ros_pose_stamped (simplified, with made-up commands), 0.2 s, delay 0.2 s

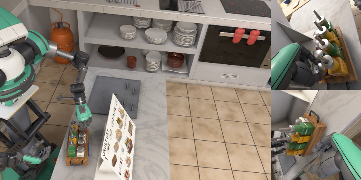R 321 -194 139, -2 100 -7, 68 -4 -73, 30, tips 15 24 125, 21 70 125, 4 69 125, -12 70 122, -28 72 109. L 424 2 122, 0 2 -100, -67 74 2, 10, tips 16 -29 124, 15 -65 126, 7 -43 74, -10 -40 66, -21 -39 60. Base. Camera 917 -818 1232, -19 73 -66, 94 32 9
right_pose: {position: {x: 0.3214, y: -0.1938, z: 0.1394}, orientation: {x: -0.680, y: -0.272, z: -0.241, w: 0.636}}
right_gripper: {position: 0.0302}
right_thumb: {thumb_x: 0.0147, thumb_y: 0.0242, thumb_z: 0.1245}
right_index: {index_x: 0.0210, index_y: 0.0695, index_z: 0.1255}
right_middle: {middle_x: 0.0041, middle_y: 0.0693, middle_z: 0.1253}
right_ring: {ring_x: -0.0124, ring_y: 0.0698, ring_z: 0.1217}
right_little: {little_x: -0.0276, little_y: 0.0720, little_z: 0.1090}
left_pose: {position: {x: 0.4238, y: 0.0017, z: 0.1218}, orientation: {x: -0.362, y: 0.932, z: 0.009, w: 0.002}}
left_gripper: {position: 0.0103}
left_thumb: {thumb_x: 0.0155, thumb_y: -0.0290, thumb_z: 0.1245}
left_index: {index_x: 0.0149, index_y: -0.0654, index_z: 0.1255}
left_middle: {middle_x: 0.0067, middle_y: -0.0434, middle_z: 0.0738}
left_ring: {ring_x: -0.0095, ring_y: -0.0402, ring_z: 0.0657}
left_little: {little_x: -0.0208, little_y: -0.0390, little_z: 0.0596}
base: {forward: 0.0000, left: 0.0000, turn_left: 0.000}

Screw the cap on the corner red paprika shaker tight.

right_pose: {position: {x: 0.3225, y: -0.1941, z: 0.1392}, orientation: {x: -0.680, y: -0.272, z: -0.241, w: 0.637}}
right_gripper: {position: 0.0303}
right_thumb: {thumb_x: 0.0151, thumb_y: 0.0237, thumb_z: 0.1245}
right_middle: {middle_x: 0.0041, middle_y: 0.0692, middle_z: 0.1254}
right_ring: {ring_x: -0.0125, ring_y: 0.0698, ring_z: 0.1218}
right_little: {little_x: -0.0275, little_y: 0.0714, little_z: 0.1089}
left_pose: {position: {x: 0.4248, y: 0.0026, z: 0.1216}, orientation: {x: 0.012, y: 1.000, z: 0.003, w: 0.000}}
left_gripper: {position: 0.0156}
left_thumb: {thumb_x: 0.0147, thumb_y: -0.0246, thumb_z: 0.1249}
left_index: {index_x: 0.0148, index_y: -0.0675, index_z: 0.1255}
left_middle: {middle_x: 0.0066, middle_y: -0.0436, middle_z: 0.0734}
left_little: {little_x: -0.0206, little_y: -0.0389, little_z: 0.0592}
base: {forward: -0.0001, left: 0.0001, turn_left: 0.000}
